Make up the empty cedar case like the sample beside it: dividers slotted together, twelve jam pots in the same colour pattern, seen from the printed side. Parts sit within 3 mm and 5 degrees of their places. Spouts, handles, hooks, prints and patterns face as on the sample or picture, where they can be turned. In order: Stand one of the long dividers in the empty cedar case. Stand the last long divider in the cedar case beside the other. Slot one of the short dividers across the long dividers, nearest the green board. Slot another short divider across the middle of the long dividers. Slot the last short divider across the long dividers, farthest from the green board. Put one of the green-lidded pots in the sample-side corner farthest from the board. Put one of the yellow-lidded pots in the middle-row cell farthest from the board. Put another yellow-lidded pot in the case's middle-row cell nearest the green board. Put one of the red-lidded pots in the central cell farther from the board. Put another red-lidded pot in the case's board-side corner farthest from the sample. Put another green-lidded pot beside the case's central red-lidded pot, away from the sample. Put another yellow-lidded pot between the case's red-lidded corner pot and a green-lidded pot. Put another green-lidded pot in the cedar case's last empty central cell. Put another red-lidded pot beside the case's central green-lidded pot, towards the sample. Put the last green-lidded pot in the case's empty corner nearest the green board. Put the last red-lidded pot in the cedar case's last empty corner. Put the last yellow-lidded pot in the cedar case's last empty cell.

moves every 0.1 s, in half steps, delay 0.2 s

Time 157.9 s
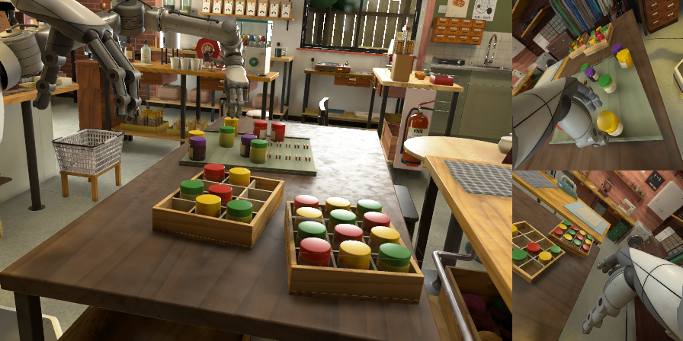C518 R448526391500600500598500480104t509490633i525612635m506613635r489613631e364514346 L486567604500600500468500595052t513483634i526415636m506415636r489456571e397499622

L498518499
L498508499
hold
hold
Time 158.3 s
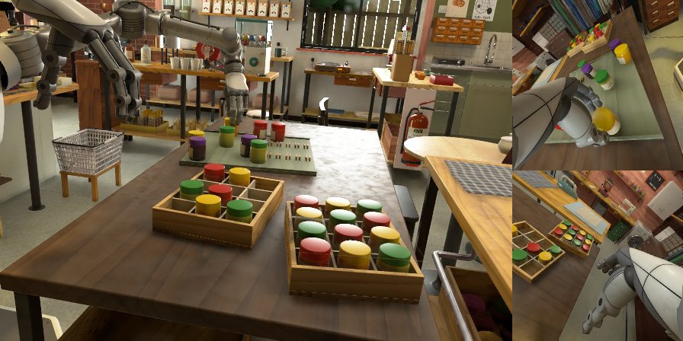C518 R448526391500600500598500480104t509490633i525612635m506613635r489613631e364514346 L486573604500600500468500595052t513483634i526415636m506415636r489456571e398500622

hold
hold
hold
L497498497
L496498495
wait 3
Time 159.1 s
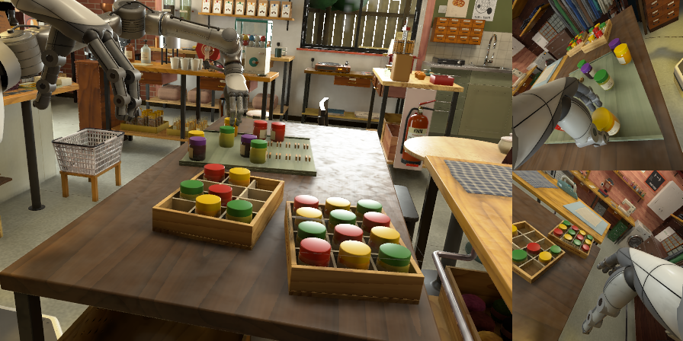C518 R448526391500600500598500480104t509490633i525612635m506613635r489613631e364514346 L486573603500600500468500595052t513483634i526415636m506415636r489456571e398501622

Lt501496500i500504500m500504500
Lt501494500i500506500m500506500
Li500506500
Lt500499500i500507500m500506500
Li500507500m500506500
